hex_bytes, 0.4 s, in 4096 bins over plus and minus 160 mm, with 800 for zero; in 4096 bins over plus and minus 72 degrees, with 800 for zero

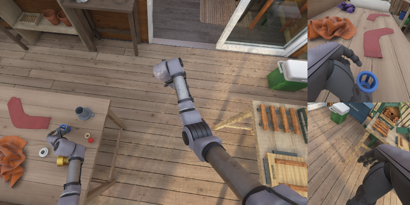R 131 743 391, -7 99 9, 99 8 -9, 96, tips 15 -12 123, 26 105 124, 5 106 125, -16 106 122, -40 102 103. L -562 843 142, -14 75 64, 95 -8 31, 42, tips 15 -7 125, 24 -85 125, 5 -43 75, -11 -40 66, -27 -38 59. Base. Camera 1717, 0 93 36, 100 0 0

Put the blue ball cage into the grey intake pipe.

8008008008008008000008008008008008008008008008008008008008008008007E77E9937800800800904800800800800800800800800800800800800800800800800800800
